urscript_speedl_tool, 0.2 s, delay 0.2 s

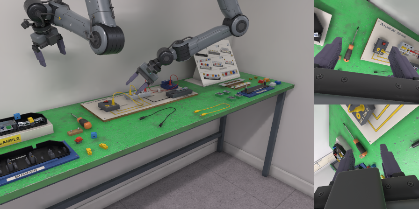R -107 374 1154, -70 71 -4, 71 70 -3, 53. L -437 222 1082, 3 91 40, 57 -35 75, 94. Base. Camera 1320, 1 37 93, 100 -2 0

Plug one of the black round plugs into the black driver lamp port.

speedl(in_tool([-0.007, 0.080, -0.013, -0.23, -0.49, 1.04]), a=5) # right
rq_move(110) # right
speedl(in_tool([0.000, 0.000, 0.000, 0.00, 0.00, 0.00]), a=5) # left
rq_move(0) # left
set_base([0.000, 0.000, 0.00])
